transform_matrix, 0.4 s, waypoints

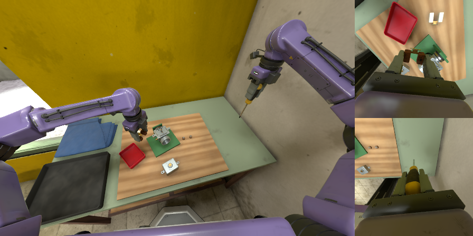R 528 -360 328, -1 0 -100, 31 -95 0, 30. L 463 146 172, 0 0 -100, 89 -46 0, 50. Base. Camera 129 -6 640, 67 -4 -74, -7 -100 0
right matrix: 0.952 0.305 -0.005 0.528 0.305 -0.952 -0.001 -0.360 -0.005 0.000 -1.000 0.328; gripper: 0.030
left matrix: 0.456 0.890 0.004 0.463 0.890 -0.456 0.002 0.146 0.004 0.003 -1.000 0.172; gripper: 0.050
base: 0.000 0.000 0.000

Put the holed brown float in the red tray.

right matrix: 0.952 0.305 -0.005 0.528 0.305 -0.952 -0.002 -0.360 -0.005 0.001 -1.000 0.328; gripper: 0.000
left matrix: 0.152 0.988 0.006 0.444 0.988 -0.152 0.000 0.186 0.001 0.006 -1.000 0.152; gripper: 0.049
